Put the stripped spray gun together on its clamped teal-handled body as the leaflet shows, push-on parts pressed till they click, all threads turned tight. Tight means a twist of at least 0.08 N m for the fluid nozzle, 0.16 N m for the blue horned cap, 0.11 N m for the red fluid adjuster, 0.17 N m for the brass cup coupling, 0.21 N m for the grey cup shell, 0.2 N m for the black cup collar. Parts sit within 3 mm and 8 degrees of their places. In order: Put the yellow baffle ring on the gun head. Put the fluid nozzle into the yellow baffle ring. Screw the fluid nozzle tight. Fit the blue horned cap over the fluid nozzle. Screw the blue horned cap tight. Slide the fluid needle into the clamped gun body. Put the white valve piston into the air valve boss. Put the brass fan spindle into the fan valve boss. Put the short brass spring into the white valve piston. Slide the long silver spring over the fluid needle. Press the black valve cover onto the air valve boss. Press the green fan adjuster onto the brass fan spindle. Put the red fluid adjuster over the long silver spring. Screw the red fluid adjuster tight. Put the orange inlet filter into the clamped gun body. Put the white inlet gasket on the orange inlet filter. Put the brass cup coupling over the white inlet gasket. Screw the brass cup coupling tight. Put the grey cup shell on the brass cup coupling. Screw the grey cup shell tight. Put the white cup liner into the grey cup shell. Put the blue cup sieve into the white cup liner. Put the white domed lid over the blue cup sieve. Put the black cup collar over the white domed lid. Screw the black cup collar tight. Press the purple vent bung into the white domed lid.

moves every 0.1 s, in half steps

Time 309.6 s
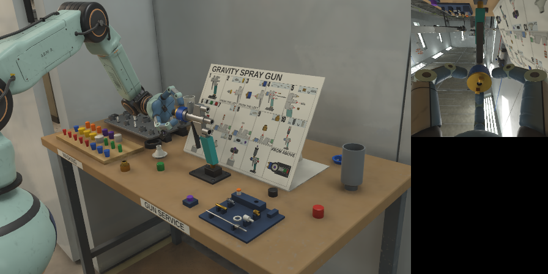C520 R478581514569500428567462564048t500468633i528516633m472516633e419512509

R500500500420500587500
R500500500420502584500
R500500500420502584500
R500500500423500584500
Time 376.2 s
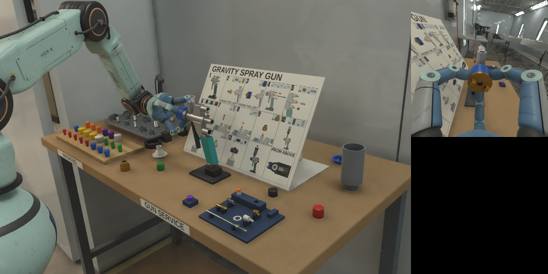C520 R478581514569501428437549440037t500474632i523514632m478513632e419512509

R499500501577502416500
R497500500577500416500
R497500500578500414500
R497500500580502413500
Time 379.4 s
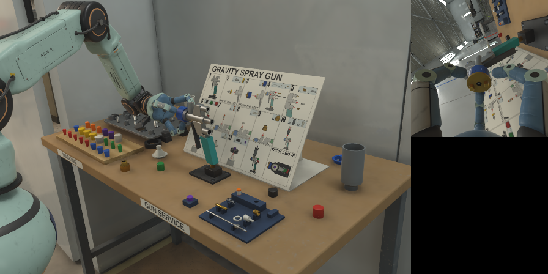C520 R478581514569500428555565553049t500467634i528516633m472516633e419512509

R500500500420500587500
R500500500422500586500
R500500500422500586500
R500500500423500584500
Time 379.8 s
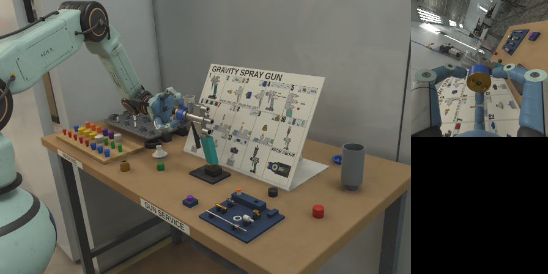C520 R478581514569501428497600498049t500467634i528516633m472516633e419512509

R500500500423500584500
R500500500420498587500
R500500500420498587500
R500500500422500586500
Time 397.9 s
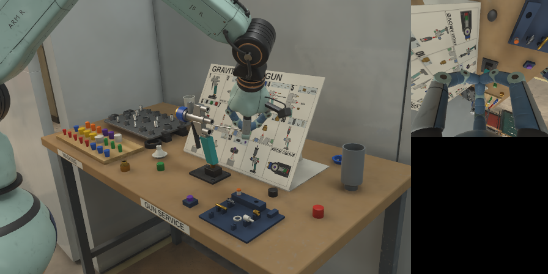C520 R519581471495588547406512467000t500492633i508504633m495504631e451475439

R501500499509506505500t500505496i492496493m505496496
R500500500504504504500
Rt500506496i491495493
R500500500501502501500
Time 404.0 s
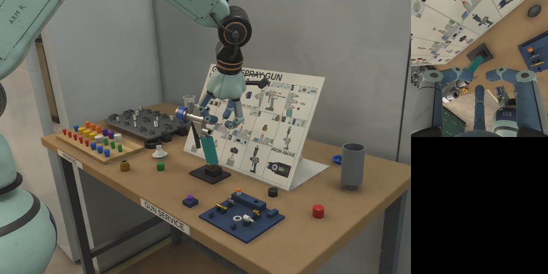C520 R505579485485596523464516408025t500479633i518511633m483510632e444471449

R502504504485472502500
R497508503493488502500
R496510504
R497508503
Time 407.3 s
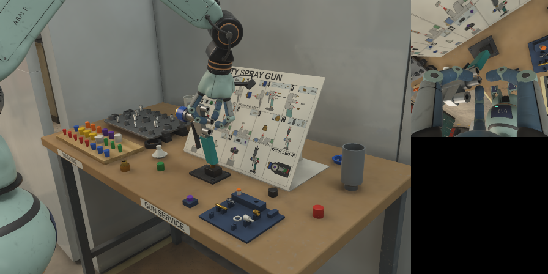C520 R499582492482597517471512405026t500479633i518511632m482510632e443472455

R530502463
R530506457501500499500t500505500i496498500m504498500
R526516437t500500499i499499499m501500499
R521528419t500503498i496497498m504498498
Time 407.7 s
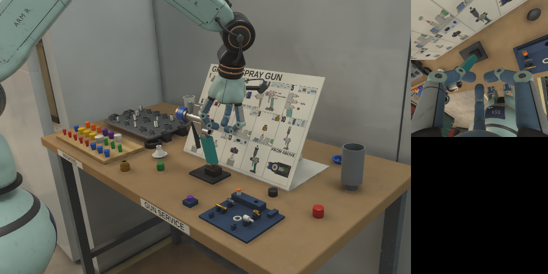C520 R505583481482597518472513405017t500484633i514509632m486508632e446474450

R518536404500500494500t500501499i499499499m502499499
R516540397499500489500t500504498i495497497m505497497
R515544396499502483500t500498501i501501501m499501501
R519546394498502475500t500501499i497499499m502498499
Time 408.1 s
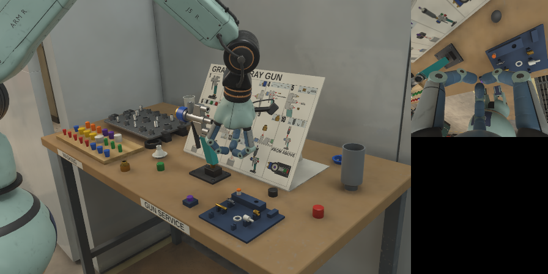C520 R509592459490598519472515405010t500486631i511506630m489507630e450475442

R519544397497502473500t500498501i502501502m498501502
R519546394498502475500t500502499i497498499m503498499
R515544398499502483500t500505498i494496496m506496496
R513540407t500500501i501501501m499501501
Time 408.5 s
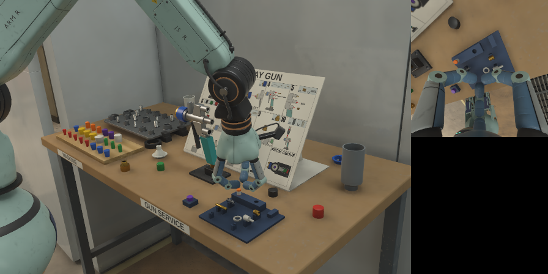C520 R514602437506598519474520406007t500487630i509505630m491505630e452476432

R510530431t500498502
R504522456499500499500i505503504
R500516479
R500512494
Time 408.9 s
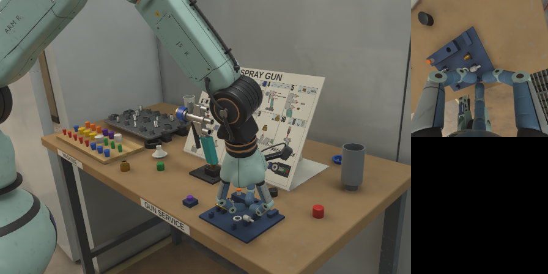C520 R515607426507598518474519405013t500486632i512508633m488507632e456479427

R501508501
R501506501
R500502500
hold
hold
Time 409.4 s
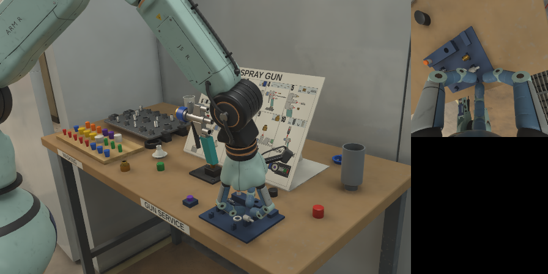C520 R515609426507598518474519405013t500486632i513508633m488507632e457480427

hold
hold
R509518508
R518534513
R515540510
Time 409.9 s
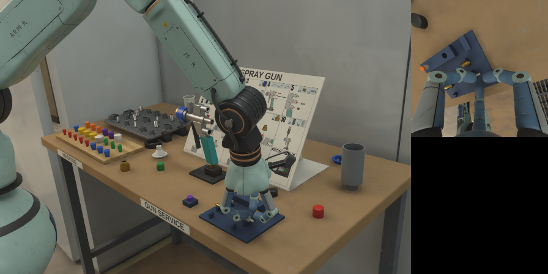C520 R518613427507598518474519405013t500486632i513508633m488507632e459483427

R504536504t500505501i496497500m504498501
R500520500499502499500
Rt500505500i495497500m504497500
Rt500505500i495497500m505497500
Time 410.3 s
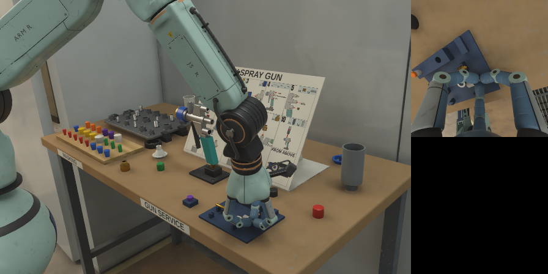C520 R518617428507598517473519405004t500491633i509505633m491505633e461486427

Ri495497500m502498500
Rt500501499i499499499m501499499
Rt500503497i497498497m504497496
Rt500503496i496498495m505496495
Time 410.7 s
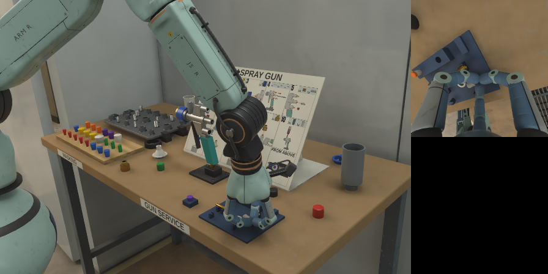C520 R518617428507598517473519405001t500492633i506504633m492505633e461486427

Rt500505497i495497496m506496496
R500492500
R500484503
R497478521
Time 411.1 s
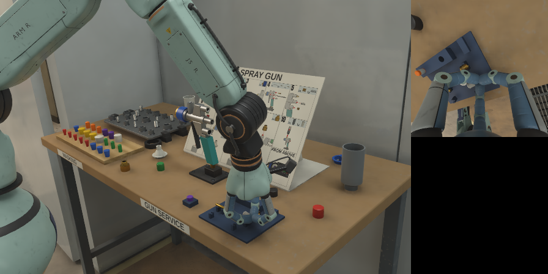C520 R518615428507598517473519406000t500492633i506503632m492506633e461485428

R492474546t500503497i497499498m504496496
R485466575499500501500t500503498i498499499m504496497
R481462598499500504500
R477458611495498509500
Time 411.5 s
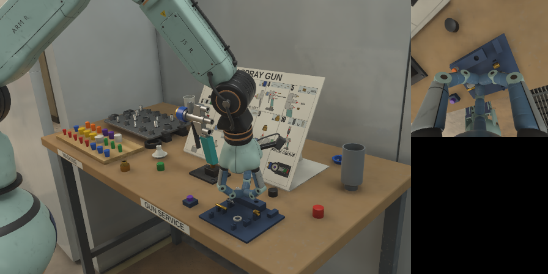C520 R514607446506599516473517405000t500492633i506503632m492505633e455480436

R474456614489498512500i497499498
R479452612487500515500
R481448609487500515500
R481446609491500510500
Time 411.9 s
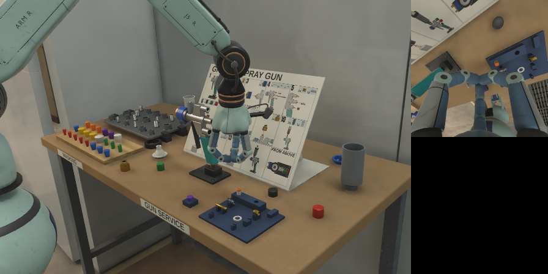C520 R509596470496600506473505404000t500492633i506503632m492505633e449476449

R481450603m505496496
R481464582t500504497i496498497
R481478555
R485492532
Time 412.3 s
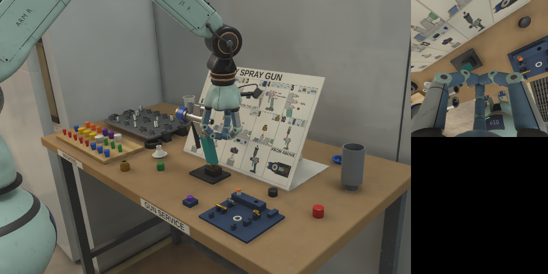C520 R504589486495600505472504404000t500492633i505503632m492505633e444474456

R490498518t500503498i498499498m504496497
R493500507
R497500503
R499500501i498499499m503496497
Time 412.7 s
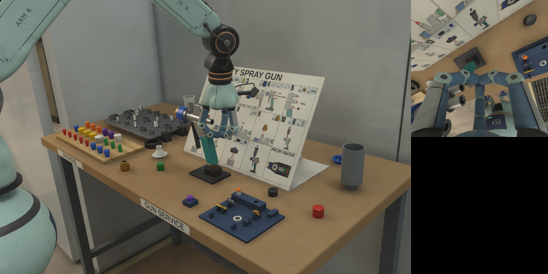C520 R503589487495600506472504404000t500492633i506503632m492505633e443474457

hold
Rt500502498
hold
hold
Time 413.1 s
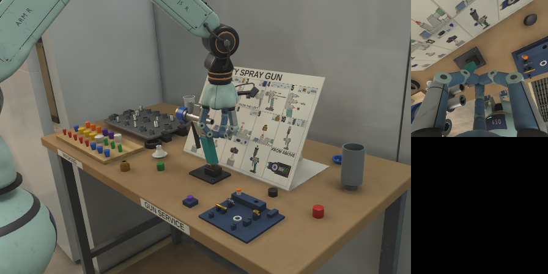C520 R503589487495600506472504404000t500492633i506503632m492505633e443474457

R496498502487500491500
R492498506476502479500
R488498513479502479500
R487498515485500487500t500503498m504497497
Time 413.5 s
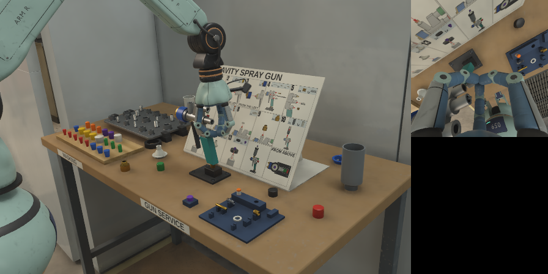C520 R501589489507599493472495404000t500491633i506503632m492505633e439472460

R489500512493500493500
R491500510497500497500
R492500509
R492500509
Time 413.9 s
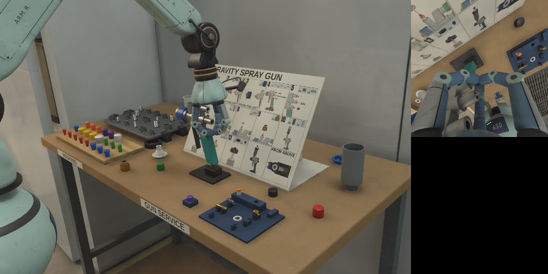C520 R500589491509599490471494404000t500491633i506503632m492505633e437471462

R493500507
R495500506
hold
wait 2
Rt500502499i499499499m502498498
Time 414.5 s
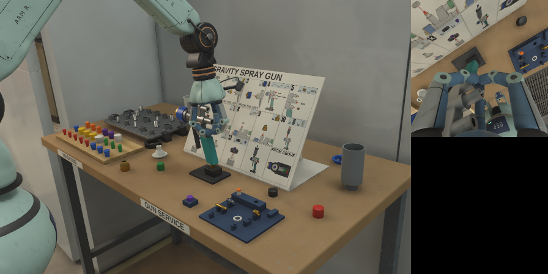C520 R499589492509599490472493404000t500491633i506503632m492505633e436471462

Rt500501500i499500500m501500500
Rt500498500i502501500m498501500
Rt500495500i504502500m496502500
Rt500490499i510506500m492504499
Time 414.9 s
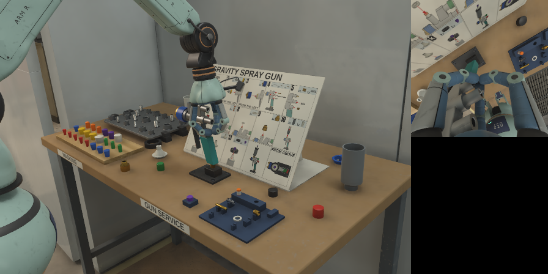C520 R499589492509599491472493404004t500489633i507504632m491506633e436471462

hold
hold
hold
hold
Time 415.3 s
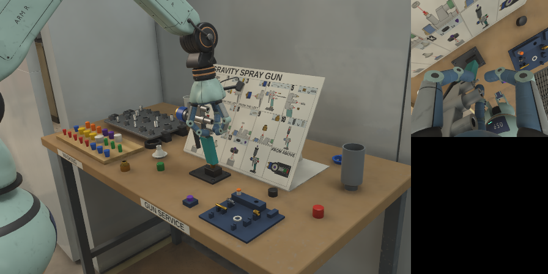C520 R499589492509599491472493404021t500481632i516509632m484509633e436471462

hold
R497502500504500504500t500496500i504502500m496502500
R495504503512500513500
R493504507518500519500
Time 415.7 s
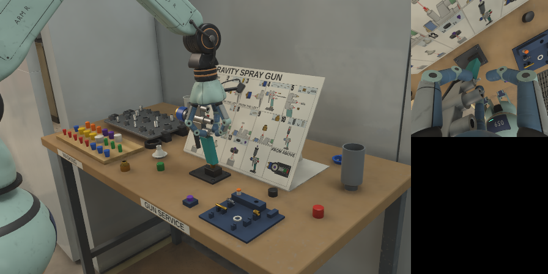C520 R498590493503600496472497404028t500477632i519511632m481511633e437471462

R493504507521498519500
R492504509516498515500
R489502512509500508500
R488502513
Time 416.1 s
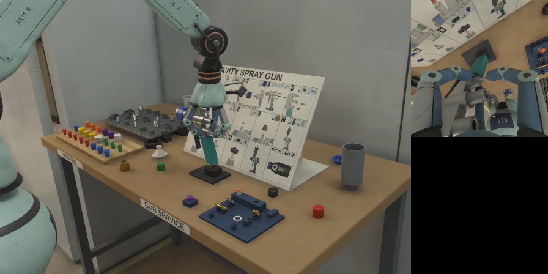C520 R495590495494600505472504404030t500477632i520511632m480511633e440473460

R487500512
R491500508
R496500504
R501500499
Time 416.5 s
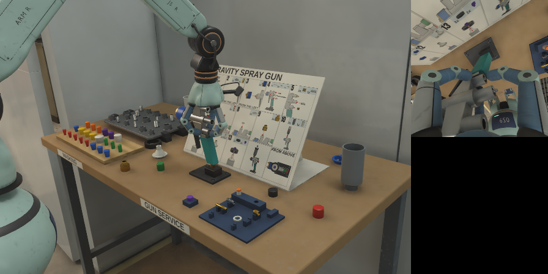C520 R494590497494600506472504404030t500477632i520511633m480511633e439472461

R508500491
R509500490
hold
hold
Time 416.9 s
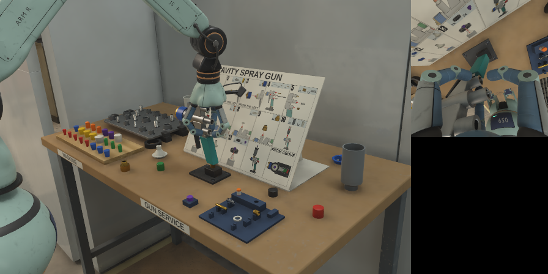C520 R495590495494600506472504404030t500477632i520511633m480511633e440472460

hold
R516500485
R529500467t500506500i496498500m504497500
R533504454
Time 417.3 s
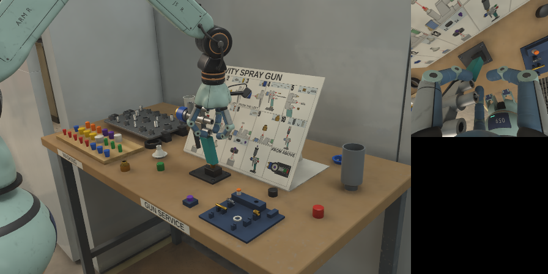C520 R499590490494600506472504404026t500480633i518511633m482510633e441473459

R529508443i496498500m505498500
R519520418501500499500t500503500i496498500m504498500
R510532394503500500500t500501499i497498498m503499498
R504538381510500501500t500502500i498499500m502499500
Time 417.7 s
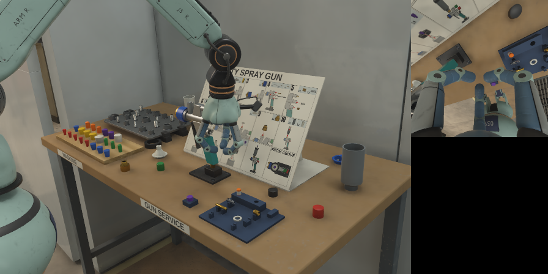C520 R503596471494599508472506404017t500484632i514508632m486508632e445474452

R501542378514500502500t500502499i496498498m504498498
R501540378513500501500t500499501i501500501m499500501
R501538384508500499500t500502499i496498498m504498498
R500532406t500500501i501500501m499501501
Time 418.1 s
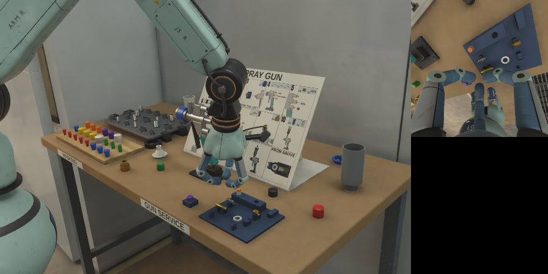C520 R503604446493598517472514405012t500485632i512507631m488507631e451475439

R497528434
R498520466m498501501
R498516487
R500510497
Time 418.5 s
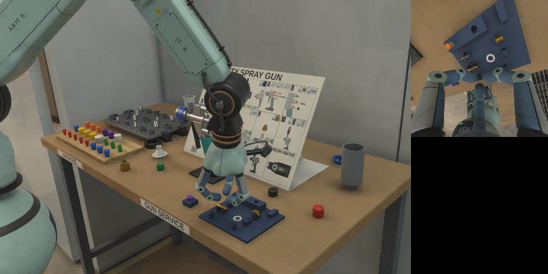C520 R503608439493598517472514405014t500485633i513507632m487508632e454478434

R501506499
hold
hold
hold
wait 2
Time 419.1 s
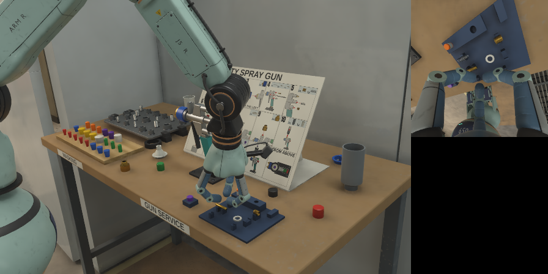C520 R503609439493598516472514405015t500485633i513507632m487508632e455478434

R505518510501498499500
R511536518
R508542515
R503536505t500504499i496498500m504498500
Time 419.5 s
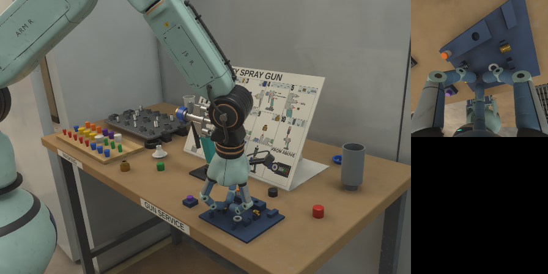C520 R505616442493598517473514405014t500485633i513507632m487508632e458483435

R500522500t500503499i497499499m502498499
Rt500504500i497499500m503498500
Rt500501500i498499499m502499499
Rt500499500i501500500m500500501
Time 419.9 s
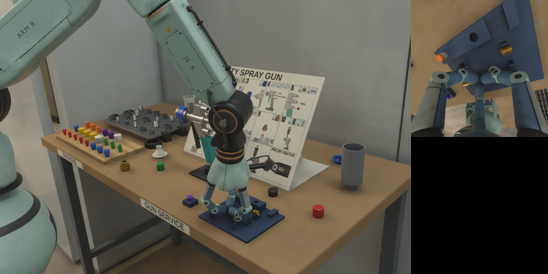C520 R505618442493598517473514405007t500488632i510506632m490506632e459484435

Rt500501499i498499499m502499499
Rt500504498i495497497m505497497
hold
Ri497498498m504497497
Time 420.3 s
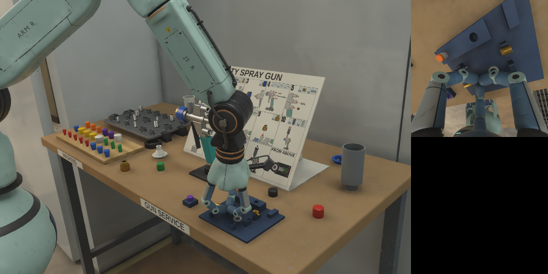C520 R505618441493598517473514405003t500490632i506503630m492506632e459484435

R503500497i499499500
R505500494t500502499m502497498
Rt500501500m501499500
R501500499t500499500i501501500m499501500
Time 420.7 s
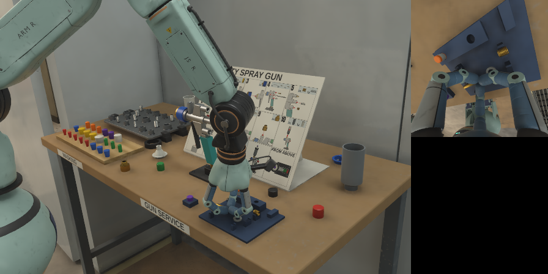C520 R505618441493598517473514405003t500490632i506503630m491506632e460485435

Rt500497500i503502500m497502500
hold
Ri503502500m498501500
Rt500498500i503502501
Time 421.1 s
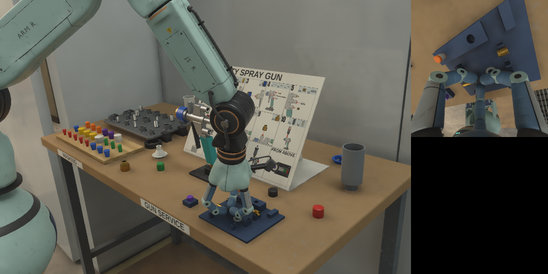C520 R505618441493598517473514405009t500487632i509505630m489508632e460485435

R497500503i503502502m499499500
R496500504t500505501i498499503m503497501
Rt500505501i498499502
Rt500505500i497498500m504497500
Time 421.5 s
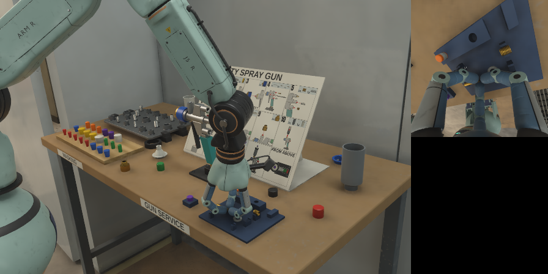C520 R505618441493598517473514405006t500490633i509505633m490506633e459485435

Rt500500499i495497500m500499500
Rt500500499
Ri496498500
Rt500503499i499499498m504498498
